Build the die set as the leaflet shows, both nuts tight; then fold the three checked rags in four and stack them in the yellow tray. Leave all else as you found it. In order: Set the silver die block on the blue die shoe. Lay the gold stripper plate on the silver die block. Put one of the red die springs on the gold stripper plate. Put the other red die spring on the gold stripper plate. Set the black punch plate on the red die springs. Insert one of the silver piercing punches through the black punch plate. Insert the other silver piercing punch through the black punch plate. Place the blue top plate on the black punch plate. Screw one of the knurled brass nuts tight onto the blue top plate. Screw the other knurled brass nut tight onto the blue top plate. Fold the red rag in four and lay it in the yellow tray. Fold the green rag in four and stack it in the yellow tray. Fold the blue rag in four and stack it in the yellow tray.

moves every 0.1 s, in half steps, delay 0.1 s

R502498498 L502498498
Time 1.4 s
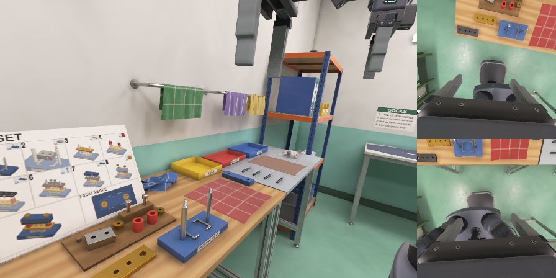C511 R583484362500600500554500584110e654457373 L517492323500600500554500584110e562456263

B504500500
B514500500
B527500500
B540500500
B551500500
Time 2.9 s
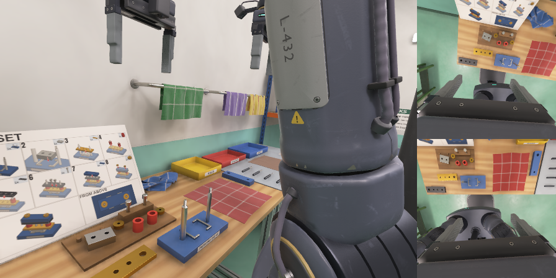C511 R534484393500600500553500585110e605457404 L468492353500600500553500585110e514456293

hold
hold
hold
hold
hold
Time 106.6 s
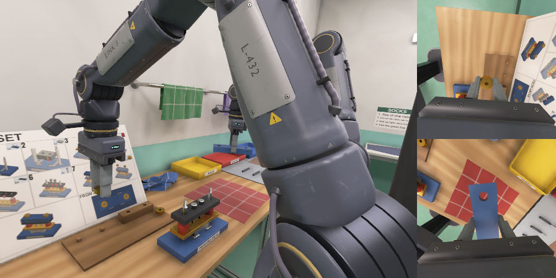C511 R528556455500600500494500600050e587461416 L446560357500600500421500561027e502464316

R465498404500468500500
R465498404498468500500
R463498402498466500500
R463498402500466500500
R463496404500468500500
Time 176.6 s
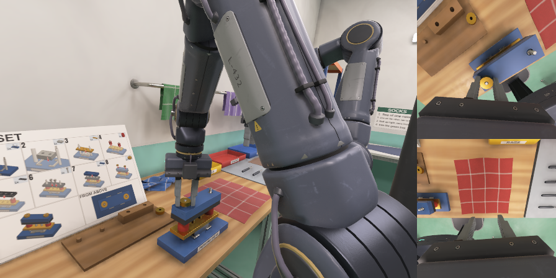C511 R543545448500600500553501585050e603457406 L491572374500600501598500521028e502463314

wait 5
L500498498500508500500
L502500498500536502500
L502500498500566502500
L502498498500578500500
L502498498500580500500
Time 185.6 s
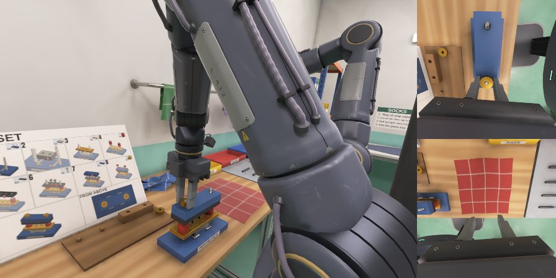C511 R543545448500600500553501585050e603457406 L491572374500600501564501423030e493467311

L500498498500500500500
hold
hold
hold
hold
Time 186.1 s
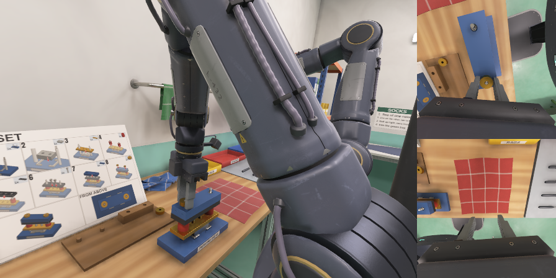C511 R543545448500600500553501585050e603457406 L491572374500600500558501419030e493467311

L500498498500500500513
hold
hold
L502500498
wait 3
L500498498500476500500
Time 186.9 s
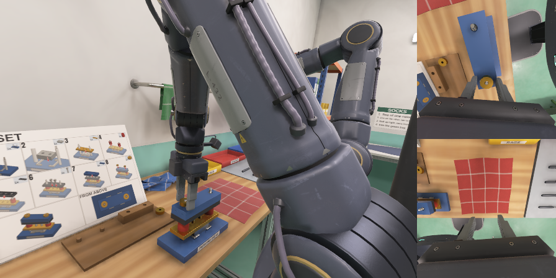C511 R543545448500600500553501585050e603457406 L491572374500600500558500419043e493467311

L502498498500438500500
L502498498500414500500
L502500498500406500500
L500500496500432500500
L500498498502470500500
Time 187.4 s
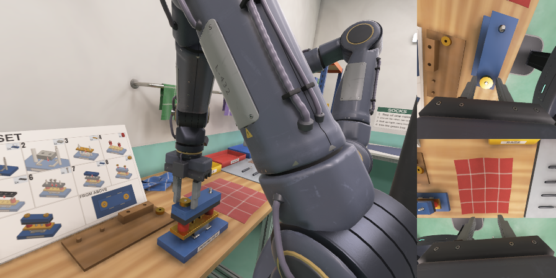C511 R543545448500600500553501585050e603457406 L492572374500600500595500468043e498465313

L502498498
hold
hold
L500498498500502500460
L500498498500500500460
L500500498500500500460
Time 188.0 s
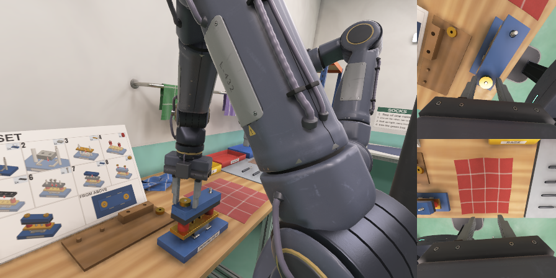C511 R543545448500600500553501585050e603457406 L492572374500600501597500475043e498464313

hold
hold
L502498498500500500470
hold
hold
hold
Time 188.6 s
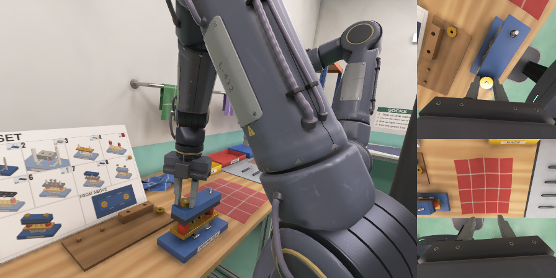C511 R543545448500600500553501585050e603457406 L491572374500600501597500475029e498464313

hold
L502498498
hold
hold
L500498498
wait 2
L500498498500502500500
L500498498500510500500
L500498498500518500500
L500498498500522500500
L500498498500522502500
L500498498500522502500
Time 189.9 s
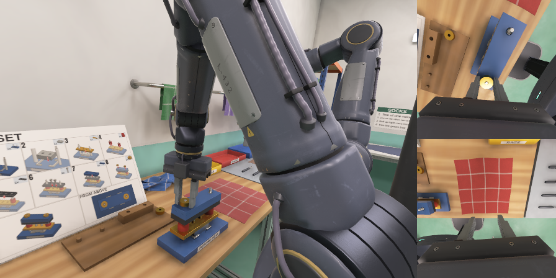C511 R543545448500600500553501585050e603457406 L491572374500600500593500463029e497465312

L500498498500522500500
L502498498500522500500
L500498498500522500500
L500498498500522500500
L502498498500520500500
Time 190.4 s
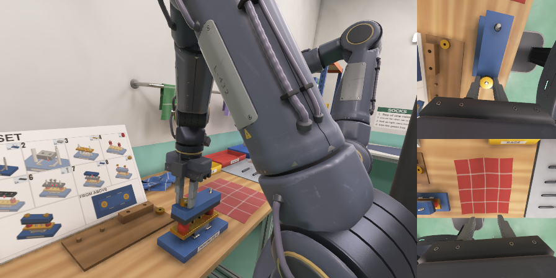C511 R543545448500600500553501585050e603457406 L491572374500600500583500445027e496466312

L502498498500522500500
L502500498500524500500
L500500498502522500500
L500500498502516500500
L500500498500512500500
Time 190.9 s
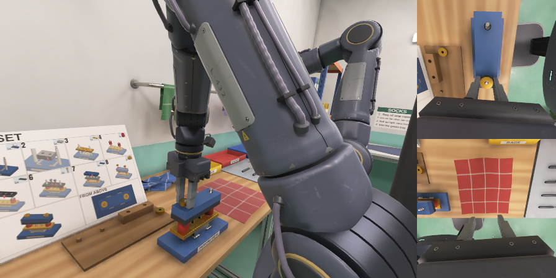C511 R543545448500600500553501585050e603457406 L491572374500600501573500432028e494466311

L500498498500500500500
hold
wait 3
L500498498500500500515
hold
hold
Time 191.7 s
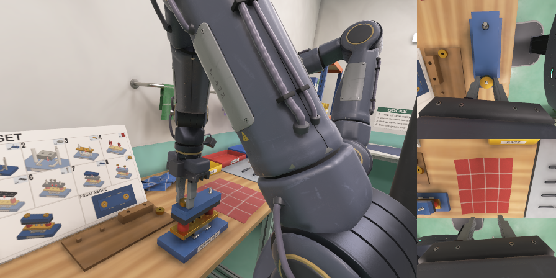C511 R543545448500600500553501585050e603457406 L491572374500600501573500431028e494466311

hold
hold
L502500498
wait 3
L502498498500476500500
L502498498500438500500
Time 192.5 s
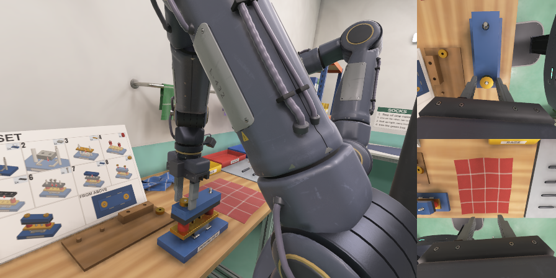C511 R543545448500600500553501585050e603457406 L491572374500600500574500433043e495466311

L502498498500416500500
L502500498500432500500
L502500498502468500500
hold
L500498496500500500500
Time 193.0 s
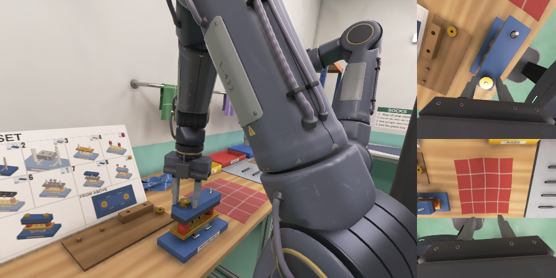C511 R543545448500600500553501585050e603457406 L492572374500600501597500477043e498464313

hold
hold
L500498498500500500460
L500498498500500500460
L500498498500500500460
L502500498500500500462
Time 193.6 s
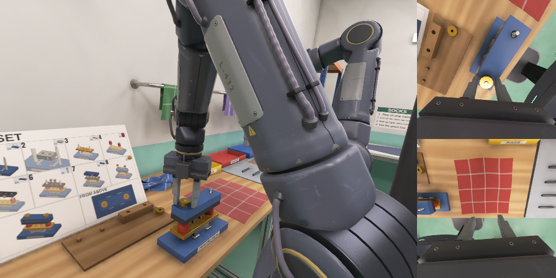C511 R543546448500600500553501585050e603457406 L491572374500600501597500477030e498464313

hold
L502500498
hold
hold
hold
L502498498
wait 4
L502498498500502500500
L500498498500510500500
L500498498500518500500
L500498500500524500500
L500498500502524500500
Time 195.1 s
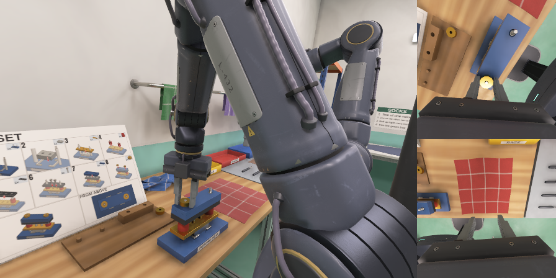C511 R543545448500600500553501585050e603457406 L491572374500600500595500469029e497465312

L500498498502522500500
L500498498500522500500
L500498498500522502500
L500498498500522502500
L500500498500522500500
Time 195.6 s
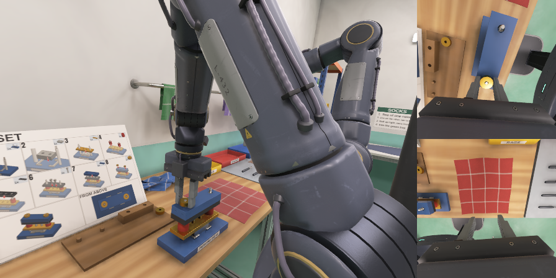C511 R543545448500600500553501585050e603457406 L491572374500600501586501450028e496465312

L500500498500520500500
L500500498500520500500
L502498498500524500500
L502498498500526500500
L502498498500524500500
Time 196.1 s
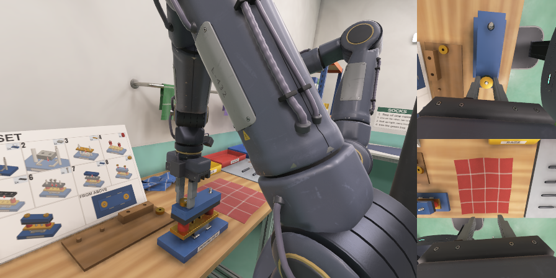C511 R543546448500600500553501585050e603457406 L491572374500600501576500435028e495466311

L502498498500518500500
L502498498500512500500
L502498498500510500500
L500498498500498500500
hold
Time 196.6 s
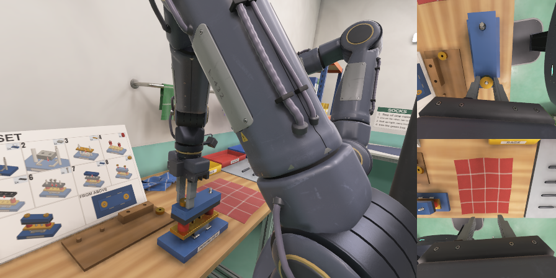C511 R543545448500600500553501585050e603457406 L491572374500600500569500427029e494466311

hold
hold
hold
L502498498500500500514
hold
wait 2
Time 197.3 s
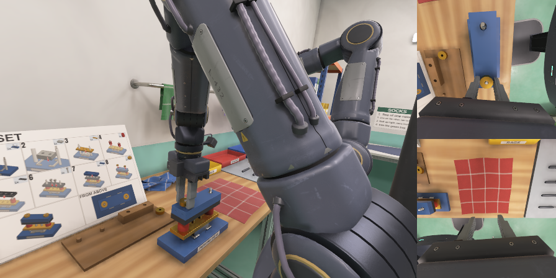C511 R543545448500600500553501585050e603457406 L492572374500600500570500429043e494466311

L500500498
L500500498
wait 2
L502484498
L500468498500498500500
L496458504500492500500
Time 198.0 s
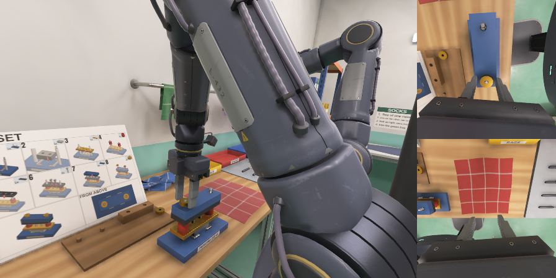C511 R543546448500600500553501585050e603457406 L491569374501600500570500429042e495466310

L491458512502484500500
L489472519500474500500
L485486523500466500500
L483498525500462500500
L483500525500462500500
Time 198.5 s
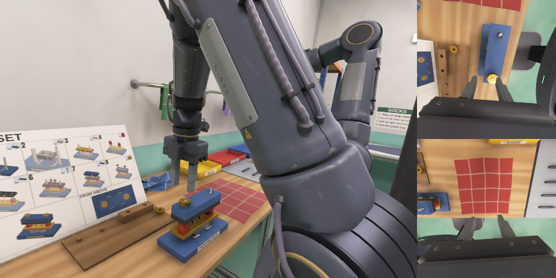C511 R543546448500600500553501585050e603457406 L487563380501600500588500452042e496465312

L485500525500464500500
L483500525500462500500
L483500527500462500500
L483500525500464502500
L483500525500464502500
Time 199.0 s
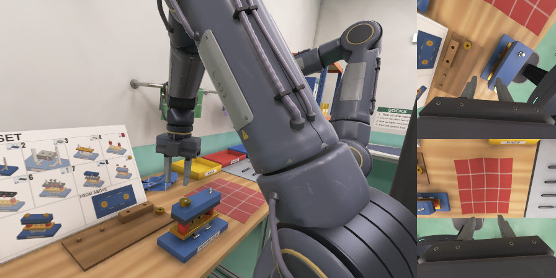C511 R543546448500600500553501585050e603457406 L482563388500600500599500486042e496468319

L485500525500464500500
L483500525502464500500
L483500525502462500500
L483502525500462500500
L483502525500462500500
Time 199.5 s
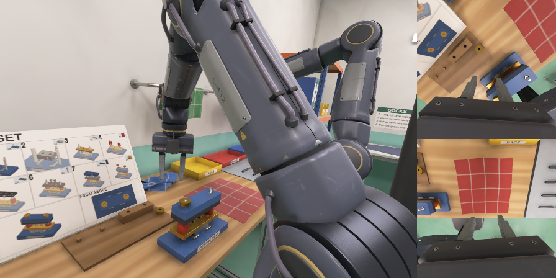C511 R543545448500600500553501585050e603457406 L477564395500600500598500521042e496471326

L483506525500464500500
L485508523500464500500
L485512521500462500500
L485516521502464500500
L485522519502464502500
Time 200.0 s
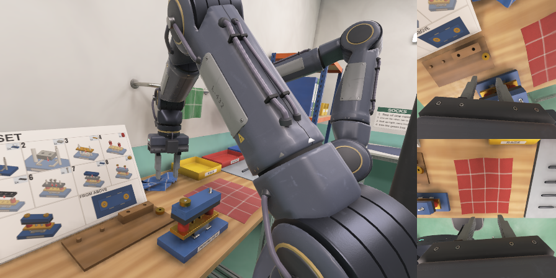C511 R543546448500600500553501585050e603457406 L473567401501600500587499550042e496475334

L489530517500464502500
L489540515500462500500
L489548513500462500500
L489556511502464500500
L493564512502466500500
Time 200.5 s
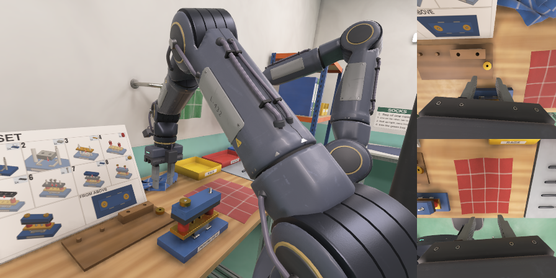C511 R543546448500600500553501585050e603457406 L470579406500600500564500577042e496482343

L494568506500476500500
L498568502500486500500
L498566498
L500556498
L500538498
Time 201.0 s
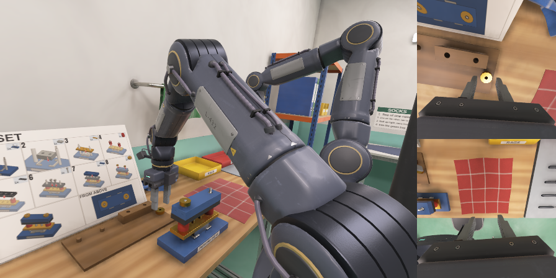C511 R543546448500600500553501585050e603457406 L469597408500600500553500585042e494491350

L500524498
L500510498
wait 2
L502498498500500500460
L502498498500500500460
L500500498500500500460
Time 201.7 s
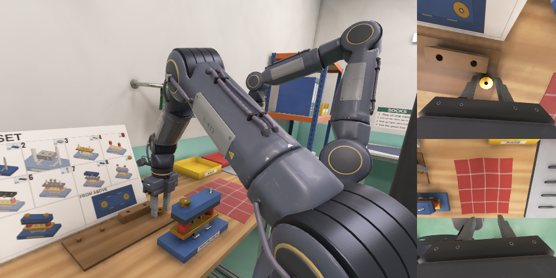C511 R543546448500600500553501585050e603457406 L469600408500600500554500584042e493493351

hold
L500498496502500500465
hold
hold
hold
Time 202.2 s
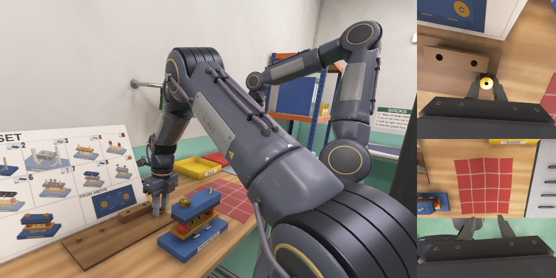C511 R543546448500600500553501585050e603457406 L469600407500600501554499584027e493493350

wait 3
L500482498
L500464498
L502446498
L502434498498498500500
L504428498498488500500
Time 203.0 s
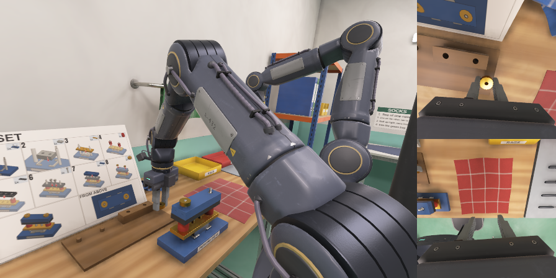C511 R543546448500600500553501585050e603457406 L469592407500600501553499585027e495487347

L506428496500478500500
L508434494500468500500
L508438496500464500500
L508444496500462500500
L512446495500462500500
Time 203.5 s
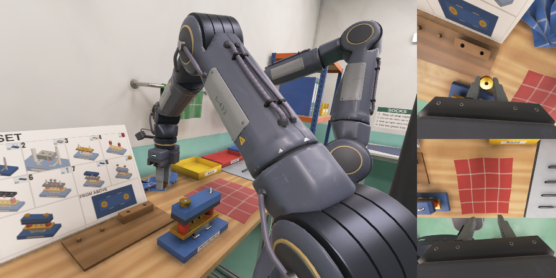C511 R543546448500600499553501585050e603457406 L471573407500600500527500596027e501479343

L516450493500462500500
L520456491500462500500
L527464489500462500500
L531468488498462500500
L537474488498462500500
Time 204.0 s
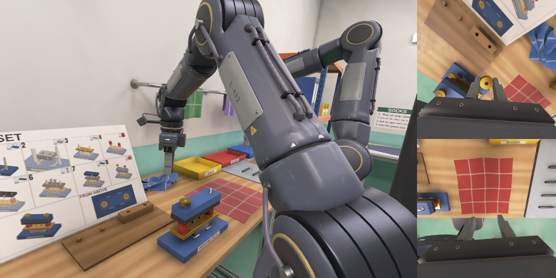C511 R543546448500600500553501585050e603457406 L476562406500600500494500600027e508472340

L541480486500462500500
L545488484500462500500
L549490482500462500500
L551494481500462500500
L553496481500462500500
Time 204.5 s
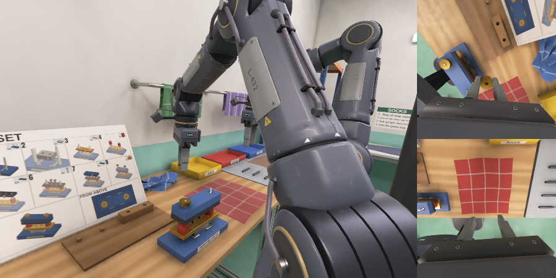C511 R543546448500600499553501585050e603457406 L488558402500600499459500591027e518467337

L555498481500462500500
L553496483500462500500
L555498481500462500500
L553500481500464500500
L541512484500470500500
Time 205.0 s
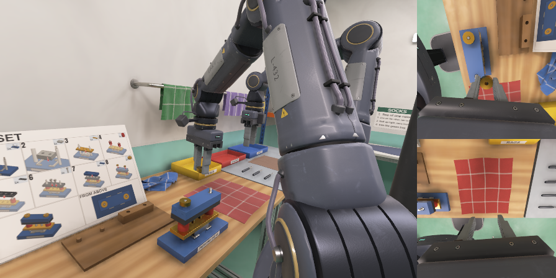C511 R543546448500600499553501585050e603457406 L503558398500600499429500571027e528462333

L529524489500478500500
L516528493
L506524496502496500500
L500512496
hold
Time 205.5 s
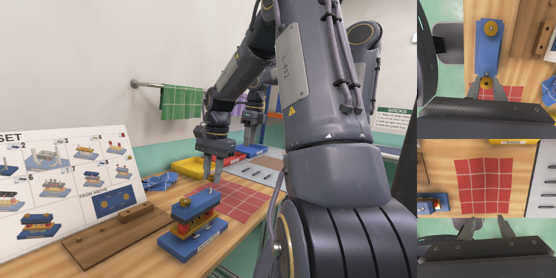C511 R543546448500600500553501585050e603457406 L508564396500600500420500560027e531463334

hold
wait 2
L500500498
L500502498
L500504498
L500504496500502500500
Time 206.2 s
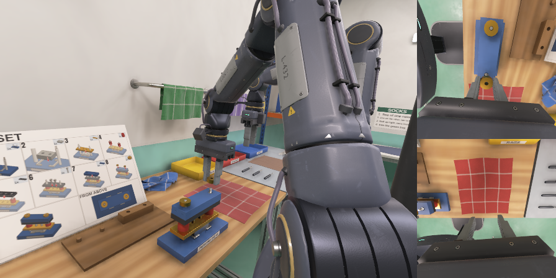C511 R543546448500600500553501585050e603457406 L508565396500600500420500560027e531463335

L500504496
hold
L502502496
L502504496
L500504498
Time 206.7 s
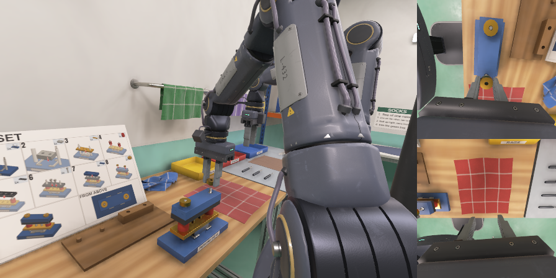C511 R543546448500600500553501585050e603457406 L508567396500600500421500561027e530463335

L500504498
L500504498
L500504498
L500504498
hold
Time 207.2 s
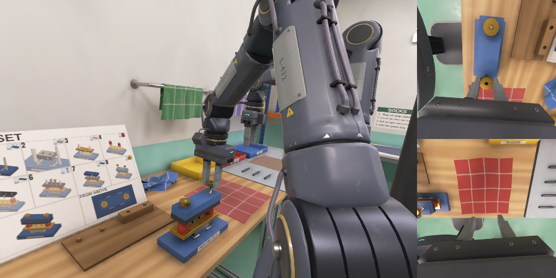C511 R543546448500600500553501585050e603457406 L508568396500600500421500561027e530464336

L502502496
L502504496
L500504498
L500506498
L500504498
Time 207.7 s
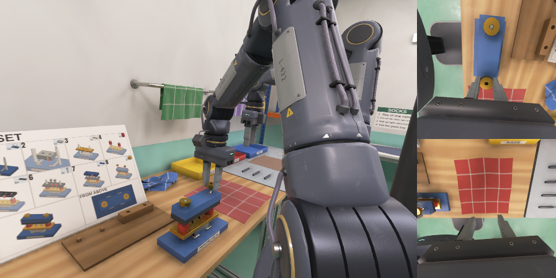C511 R543546448500600500553501585050e603457406 L508569396500600500421500561027e530464337

L502504498
L502504498
L502504498
L500504498
L500504498
